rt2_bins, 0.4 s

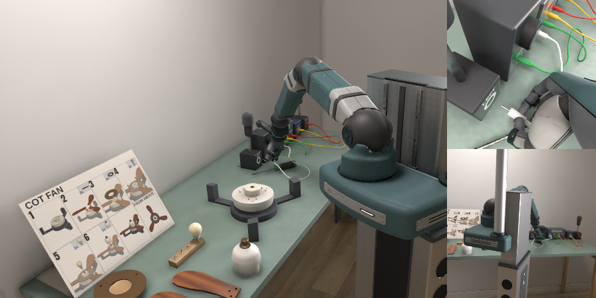R -52 -675 37, 50 -10 -86, -79 -46 -40, 0, tips 18 35 106, 19 55 108, 7 45 62. Base. Camera 760 699 746, -38 -85 -37, -89 44 -10

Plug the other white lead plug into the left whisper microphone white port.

0 128 127 125 128 128 128 255 127 121 132 127 133 132 128 128 128 128 128 128
